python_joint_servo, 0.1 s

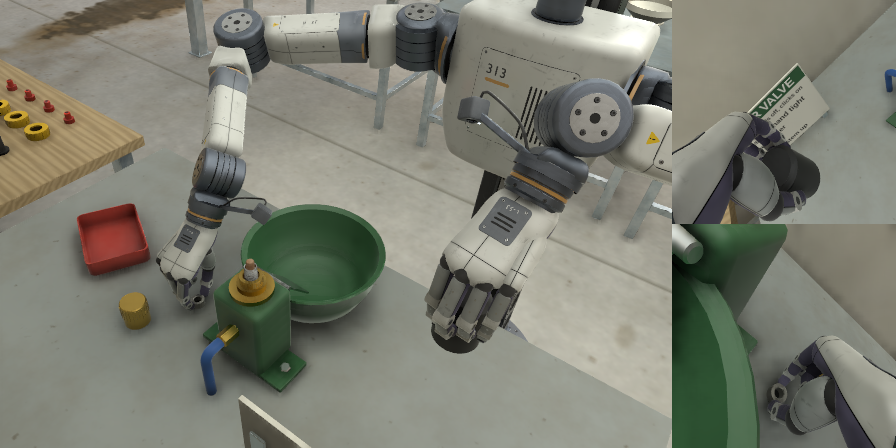R joints 77 63 -96 101 52 -45 49, 588 -319 797, 0 0 -100, 100 9 0, 10, tips 15 29 124, 15 63 125, 7 45 63, -10 43 56, -22 42 51. L joints 105 40 -85 106 74 -81 58, 567 114 1072, 0 0 -100, -99 17 0, 47, tips 15 -13 125, 21 -75 125, 4 -76 126, -13 -68 121, -28 -70 110. Torso joints 628. Base. Camera 962 214 1508, -63 -42 -65, -59 81 5
right.servo_j([1.340, 1.107, -1.683, 1.756, 0.908, -0.779, 0.862])
right.gripper.move(0.010)
right.move_thumb(0.015, 0.029, 0.124)
right.move_index(0.015, 0.063, 0.125)
right.move_middle(0.007, 0.045, 0.063)
right.move_ring(-0.010, 0.043, 0.056)
right.move_little(-0.022, 0.042, 0.051)
left.servo_j([1.838, 0.704, -1.481, 1.857, 1.299, -1.413, 1.009])
left.gripper.move(0.047)
left.move_thumb(0.015, -0.013, 0.125)
left.move_index(0.021, -0.075, 0.125)
left.move_middle(0.004, -0.076, 0.126)
left.move_ring(-0.013, -0.068, 0.121)
left.move_little(-0.028, -0.070, 0.110)
torso.move(0.628)
base.move(0.000, 0.000, 0.000)

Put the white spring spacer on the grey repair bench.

right.servo_j([1.339, 1.106, -1.683, 1.755, 0.907, -0.778, 0.863])
right.gripper.move(0.014)
right.move_thumb(0.015, 0.026, 0.124)
right.move_index(0.015, 0.067, 0.125)
right.move_ring(-0.010, 0.042, 0.056)
right.move_little(-0.021, 0.041, 0.051)
left.gripper.move(0.032)
left.move_thumb(0.016, -0.039, 0.120)
left.move_index(0.019, -0.061, 0.123)
left.move_middle(0.005, -0.066, 0.123)
left.move_ring(-0.013, -0.066, 0.121)
